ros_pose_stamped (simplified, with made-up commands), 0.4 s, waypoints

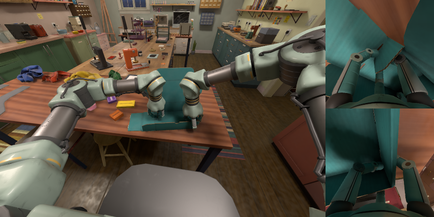R 486 -93 20, -3 -21 -98, -44 -87 20, 16, tips 0 2 138, 20 13 148, -16 14 145. L 527 104 17, 17 0 -99, 98 -8 17, 0, tips 0 4 146, 9 -5 145, -5 -4 145. Base. Camera 104 13 470, 73 11 -68, 14 -99 0
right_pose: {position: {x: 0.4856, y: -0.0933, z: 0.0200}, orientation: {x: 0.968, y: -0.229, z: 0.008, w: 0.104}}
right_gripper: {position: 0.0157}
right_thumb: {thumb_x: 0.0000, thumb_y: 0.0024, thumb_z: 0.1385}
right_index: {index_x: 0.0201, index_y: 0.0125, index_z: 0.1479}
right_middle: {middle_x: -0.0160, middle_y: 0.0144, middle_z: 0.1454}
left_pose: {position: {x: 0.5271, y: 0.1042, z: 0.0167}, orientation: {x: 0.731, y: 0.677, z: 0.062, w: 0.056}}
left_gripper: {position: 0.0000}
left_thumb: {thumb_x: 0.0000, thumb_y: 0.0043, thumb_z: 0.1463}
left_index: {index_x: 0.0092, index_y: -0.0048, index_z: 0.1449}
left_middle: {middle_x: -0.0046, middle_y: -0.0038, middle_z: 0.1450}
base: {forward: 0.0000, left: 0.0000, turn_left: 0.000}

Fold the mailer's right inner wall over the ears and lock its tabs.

right_pose: {position: {x: 0.4864, y: -0.0939, z: 0.0203}, orientation: {x: 0.960, y: -0.270, z: 0.063, w: 0.033}}
right_gripper: {position: 0.0001}
right_thumb: {thumb_x: 0.0000, thumb_y: 0.0053, thumb_z: 0.1371}
right_index: {index_x: 0.0149, index_y: 0.0077, index_z: 0.1459}
right_middle: {middle_x: -0.0122, middle_y: 0.0104, middle_z: 0.1438}
left_pose: {position: {x: 0.5268, y: 0.1067, z: 0.0042}, orientation: {x: 0.733, y: 0.676, z: 0.058, w: 0.050}}
left_gripper: {position: 0.0065}
left_thumb: {thumb_x: 0.0000, thumb_y: 0.0165, thumb_z: 0.1462}
left_index: {index_x: 0.0142, index_y: -0.0079, index_z: 0.1458}
left_middle: {middle_x: -0.0137, middle_y: -0.0078, middle_z: 0.1459}
base: {forward: 0.0001, left: 0.0000, turn_left: 0.000}
